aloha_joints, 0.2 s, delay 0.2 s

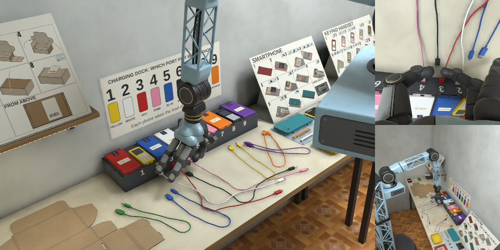R joints 12 68 3 104 -5 3 -84, 672 -89 59, 11 3 -99, 20 98 5, 13, tips 0 -19 158, 30 125 157, 0 17 160, -30 124 157. Torso joints 793. Base. Camera 17 808 822, 52 -71 -48, -83 -55 -8
[0.216, 1.181, 0.060, 1.812, -0.095, 0.046, -1.473, 0.08, 0.000, -0.019, 0.158, 0.030, 0.125, 0.157, 0.000, 0.017, 0.160, -0.030, 0.124, 0.157, 0.793, 0.000, 0.000, 0.000]

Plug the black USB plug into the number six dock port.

[0.219, 1.185, 0.066, 1.801, -0.114, 0.047, -1.491, 0.08, 0.000, -0.019, 0.158, 0.030, 0.124, 0.157, 0.000, 0.017, 0.160, -0.030, 0.125, 0.157, 0.793, 0.000, 0.000, 0.000]
